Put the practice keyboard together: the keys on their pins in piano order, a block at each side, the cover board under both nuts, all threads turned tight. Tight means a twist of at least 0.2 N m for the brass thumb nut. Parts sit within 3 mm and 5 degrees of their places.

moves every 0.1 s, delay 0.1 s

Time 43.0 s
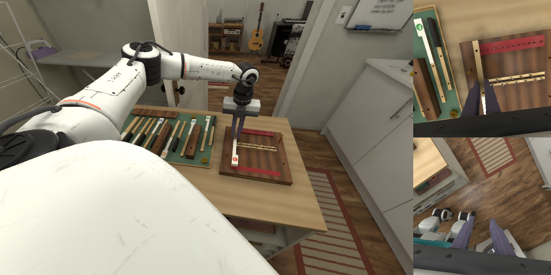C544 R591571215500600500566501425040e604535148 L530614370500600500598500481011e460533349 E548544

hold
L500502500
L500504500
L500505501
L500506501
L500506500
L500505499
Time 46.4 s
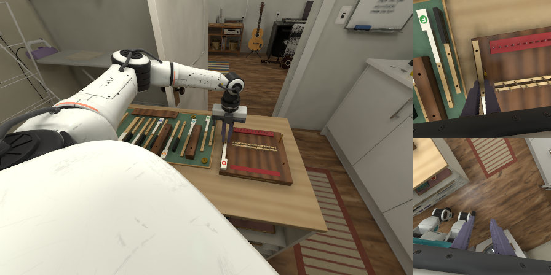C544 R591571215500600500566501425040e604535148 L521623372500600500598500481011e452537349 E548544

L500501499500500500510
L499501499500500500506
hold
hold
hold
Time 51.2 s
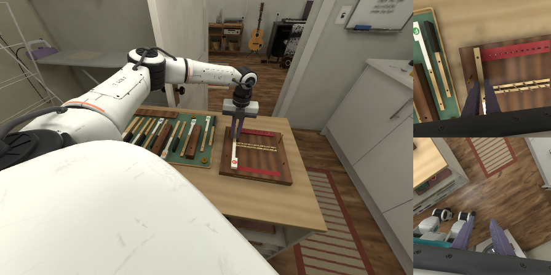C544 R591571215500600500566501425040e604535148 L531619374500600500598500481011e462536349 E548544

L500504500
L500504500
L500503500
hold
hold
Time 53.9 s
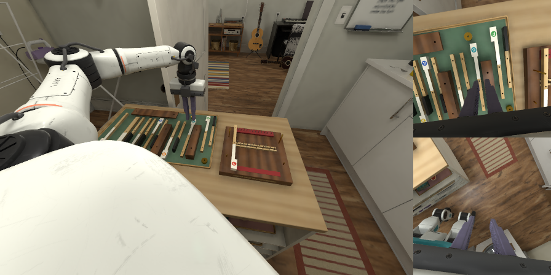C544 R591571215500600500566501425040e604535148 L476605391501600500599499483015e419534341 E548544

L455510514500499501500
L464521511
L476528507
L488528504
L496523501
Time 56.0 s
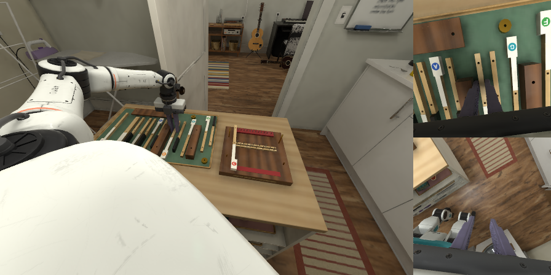C544 R591571215500600500566501425040e604535148 L459629396500600500599500484015e416538339 E548544

hold
L500500500500500500485
hold
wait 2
L500499500
L500494500
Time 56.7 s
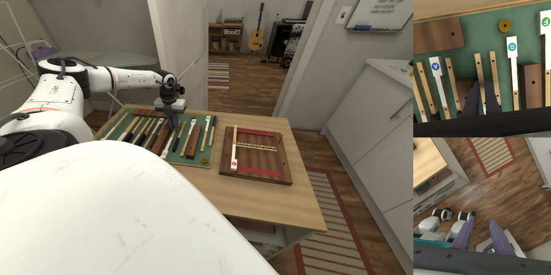C544 R591571215500600500566501425040e604535148 L459629396500600500599500484011e416538339 E548544

L500486500
L500474499
L501464499
L503457499
L509457498
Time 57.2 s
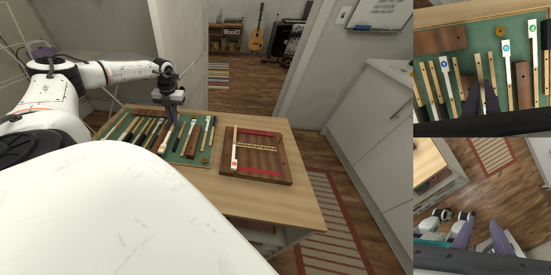C544 R591571215500600500566501425040e604535148 L460613395500600501599500484011e413536337 E548544

Re499500500 L525467494e510492506
Re499500500 L541480490e519491511
L549492489e526492513
L551498488499501500500
L552499487
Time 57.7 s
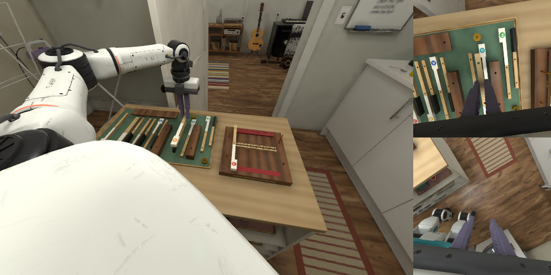C544 R591571215500600500566500425040e605535148 L481603390500600500599500484011e423532343 E548544

L552500487
L553500487500501499500
L552500487
L552500487
L552500487e541493505
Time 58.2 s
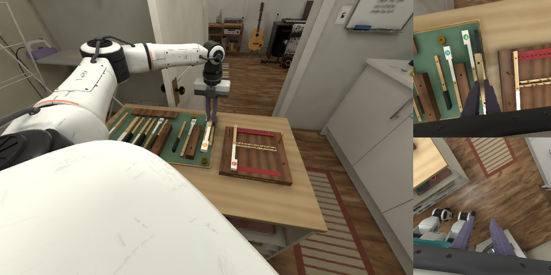C544 R591571215500600500566500425040e605535148 L507603384500600500599500483011e439531348 E548544

L552500487500501500500e542494502
L551500488
L547508489
L539516491501501499500
L524522494
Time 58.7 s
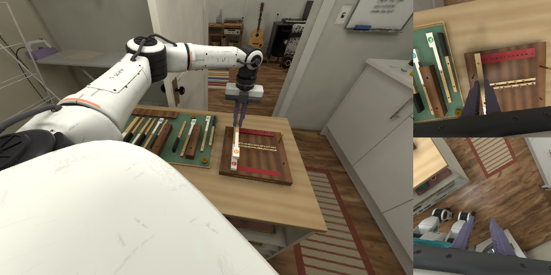C544 R591571215500600500566500425040e605535148 L535605377499600499598501482011e464530348 E548544

L509524498
L501519500
L499511500
L500504500
hold
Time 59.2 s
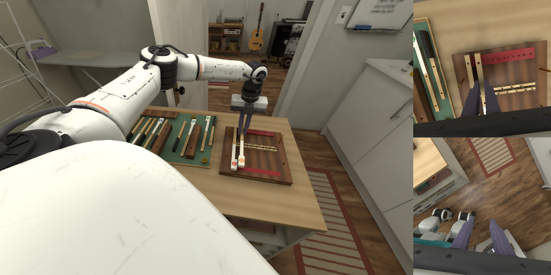C544 R591571215500600500566501425040e605535148 L539615375500600500598500481011e470534348 E548544

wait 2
L499501500
L500503500
L500504501
L500505500
L500505500
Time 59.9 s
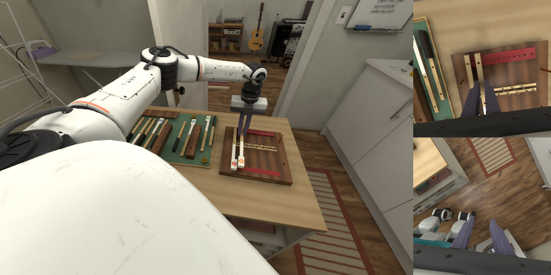C544 R591571215500600500566501425040e605535148 L539616376500600500598500481011e470535348 E548544

L500505500
L500504500
L500504500
L500505500
L500505501
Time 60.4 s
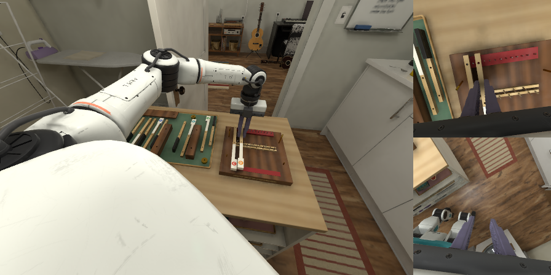C544 R591571215500600500566501425040e605535148 L539619376500600500598500481011e470537348 E548544

L500505500
L500504500
L500503500
hold
hold
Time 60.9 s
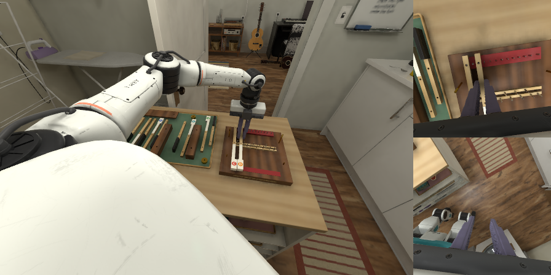C544 R591571215500600500566501425040e605535148 L539621376500600500598500481011e471537348 E548544

L500500500500500500510
L500500500500500500504
hold
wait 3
L500499500
L500494500
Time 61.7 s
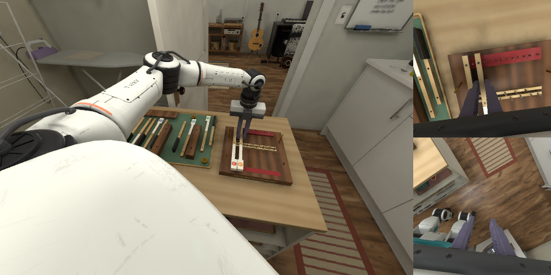C544 R591571215500600500566501425040e605535148 L539621376500600500598500481015e471537348 E548544

L500486500
L499474500
L495465501
L477468504
L457478509
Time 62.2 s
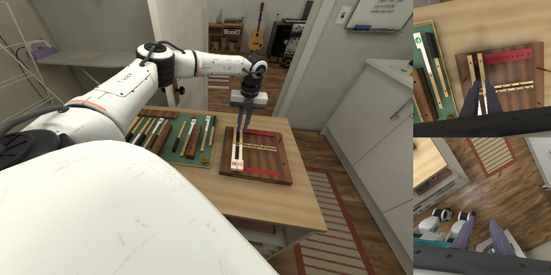C544 R591571215500600500566501425040e604535148 L537609376500600501598500481015e468533348 E548544

L443489513
L438497513
L436500513e447501494
L436500513e450499490
L437500513500499501500
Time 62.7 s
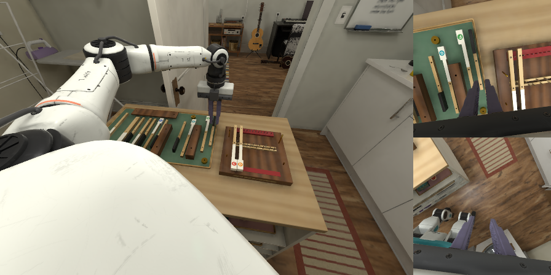C544 R591571215500600500566501425040e605535148 L504604383501600501598499481015e441531348 E548544

L437500513
L436500514
L436501514499500500500
L436500514
L437500514500499501500
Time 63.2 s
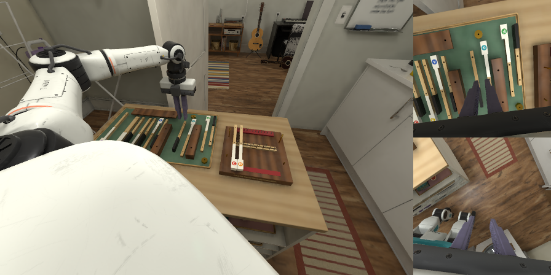C544 R591570215500600500566501425040e605535148 L465604392501600500598499482015e413535337 E548544

L437500514
L436501514
L437501513
L439503512
L448514511500499501500
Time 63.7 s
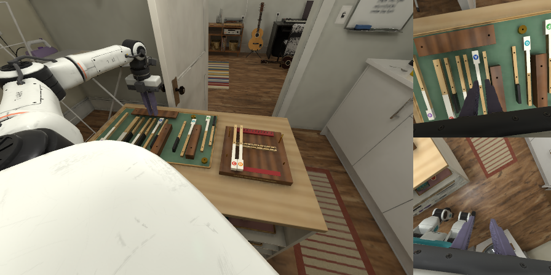C544 R591570215500600500566501425040e605535148 L434605399501600500598499483015e404537330 E548544

L461525509
L477530506
L491528503
L498519501
L500511500
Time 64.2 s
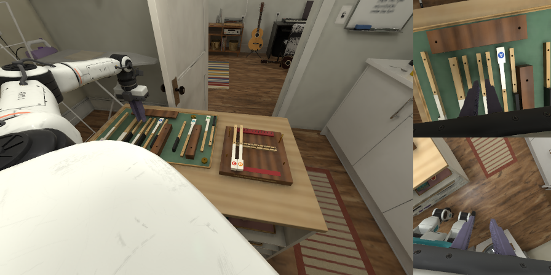C544 R591570215500600500566501425040e605535148 L419618402500600500599500484015e403538330 E548544

L501505500
hold
hold
L500500500
hold
L500504500
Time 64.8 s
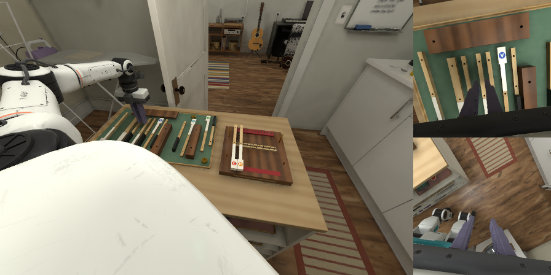C544 R591570215500600500566501425040e605535148 L419620402500600500599500484015e403538330 E548544

L500509500
L500513500
L500515500
L500513500
L499510500
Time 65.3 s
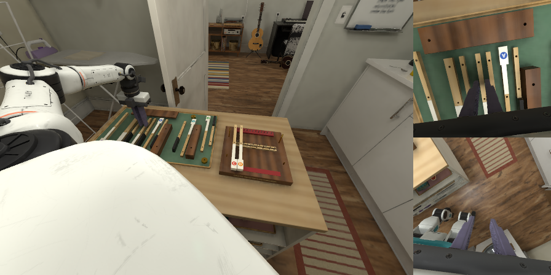C544 R591570215500600500566501425040e605535148 L419625402500600500599500484015e405538331 E548544

L500507500
L500505500
L500503500
hold
hold
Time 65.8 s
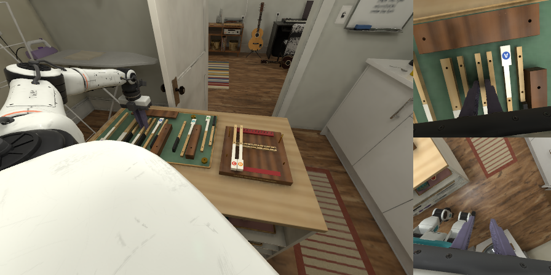C544 R591570215500600500566501425040e605535148 L419629402500600500599500484015e405538332 E548544

hold
L500500500500500500485
hold
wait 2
L500496500
L500491500
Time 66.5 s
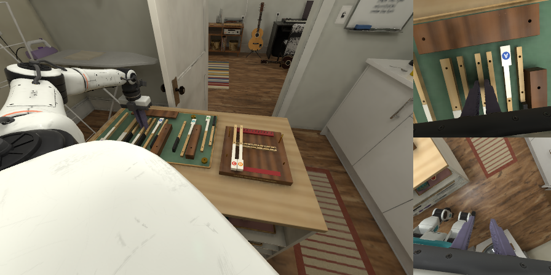C544 R591570215500600500566501425040e605535148 L419629402500600500599500483011e405538332 E548544

L500480500
L500467500
L503458499
L507454498
L521461495
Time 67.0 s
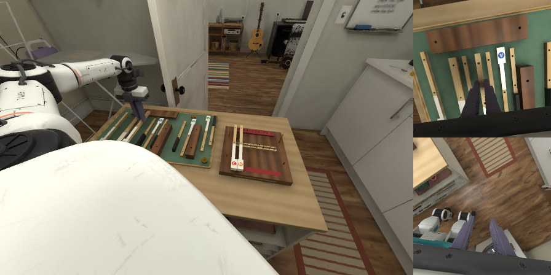C544 R591570215500600500566501425040e605535148 L420612402500600501599500484011e402537329 E548544

L541476491
L557489488
L563496487499501500500
L565499487
L564500486e521495516
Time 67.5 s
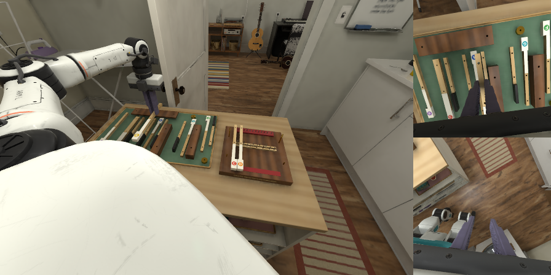C544 R591570215500600500566500425040e605535148 L446603396499600500599501483011e408536334 E548544

L564500486
L565500486
L564500486500501499500
L564500486
L564500487
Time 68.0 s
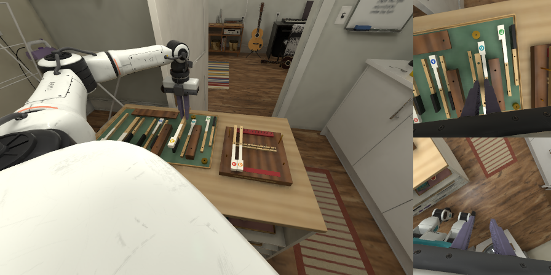C544 R591571215500600500566500425040e604535148 L478603389500600500598500482011e420535341 E548544

Re501500500 L564500487e546482514
L564500486e550480512
L563497488e550489508
L563500486
L564500487500501499500
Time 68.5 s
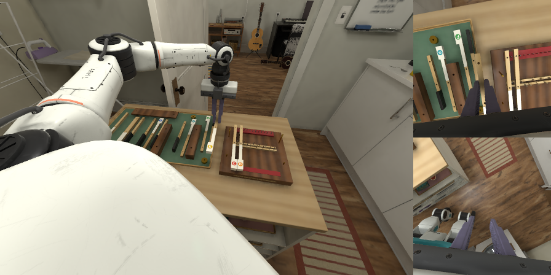C544 R591571215500600500566500425040e605535148 L514603381499600500598501482011e447529349 E548544

L561504487
L555510488
L540518492
L519525497
L504524500
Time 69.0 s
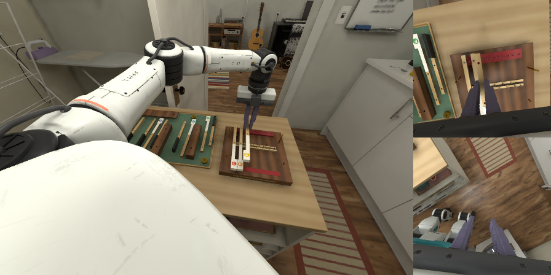C544 R591571215500600500566500425040e604535148 L544607374499600499598500481011e475532346 E548544

L499516501
L499507501
hold
L500500500
L500500500
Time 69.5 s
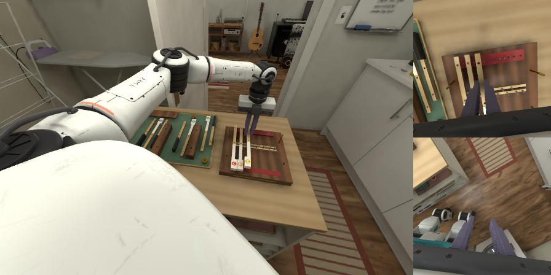C544 R591571215500600500566501425040e605535148 L546615374500600500598500481011e477535346 E548544

hold
L500501500
L500503500
L500504500
L500504500
L500504500
L500505500
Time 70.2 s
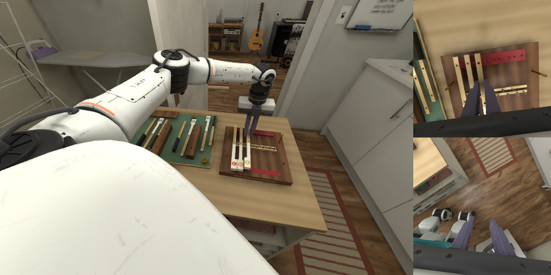C544 R591571215500600500566501425040e605535148 L546617374500600500598500481011e477536346 E548544

L500505500
L500505500
L500505500
L500505500
L500504500
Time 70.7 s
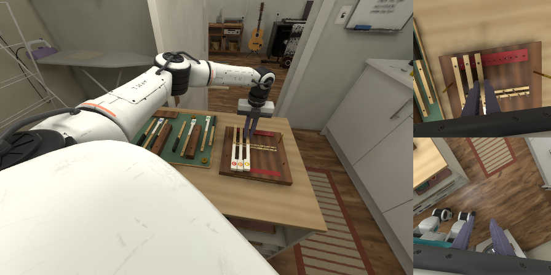C544 R591571215500600500566501425040e605535148 L546619374500600500598500481011e478538346 E548544

L500504500
L500503500
hold
hold
L500500499500500500510
L500500499500500500504
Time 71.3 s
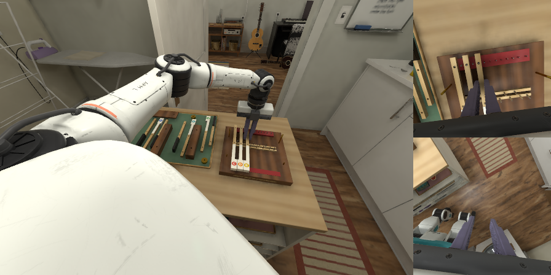C544 R591571215500600500566501425040e605535148 L546621374500600500598500481011e478538346 E548544

L500500500
hold
hold
hold
L500497500
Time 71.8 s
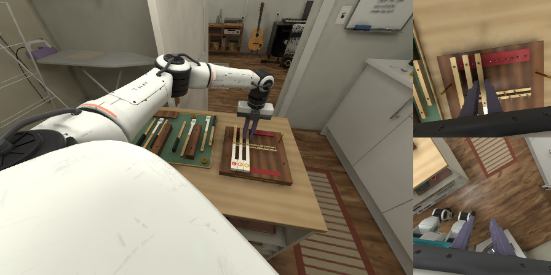C544 R591571215500600500566501425040e605535148 L546621374500600500598500481015e478538346 E548544

L500492500
L500482500
L500471500
L490467501
L476470503
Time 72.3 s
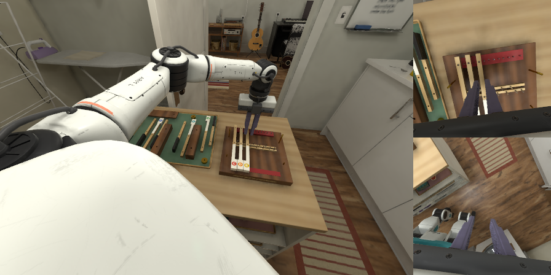C544 R591571215500600500566501425040e604535148 L544610374500600500598500481015e474533347 E548544

L462480504500499500500
L453492505
L449499506499499501500
L448500506499499501500e454496499
L448502505e454497496
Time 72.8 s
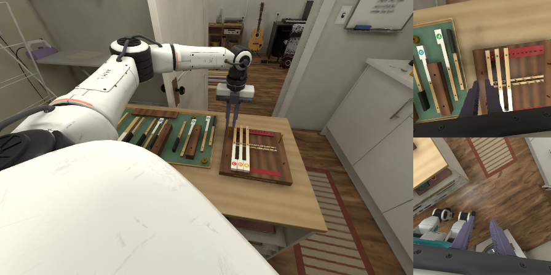C544 R591571215500600500566501425040e605535148 L522604377500600500598500483015e455530349 E548544

L450503505500499500500e456503494
L456510505
L465522503499499501500
L477529502
L489528501
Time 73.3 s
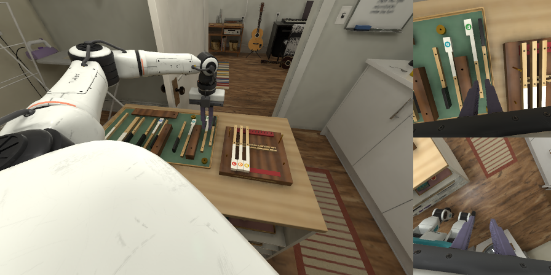C544 R591571215500600500566501425040e605535148 L498611380500600500599500484015e433532346 E548544

L496522501
L499514501
L500507500
hold
hold
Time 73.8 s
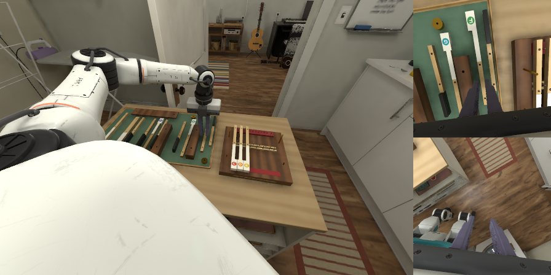C544 R591571215500600500566501425040e605535148 L497620380500600500599500484015e432535346 E548544

hold
L501506500
L501512500
L500515500
L500515500
L500512500
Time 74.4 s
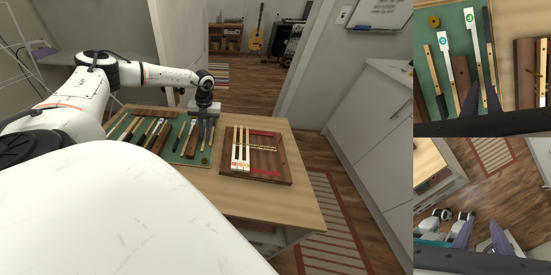C544 R591571215500600500566501425040e605535148 L497624380500600500599500484015e433536346 E548544

L500508500
L500504500
hold
hold
L500500500500500500485
hold
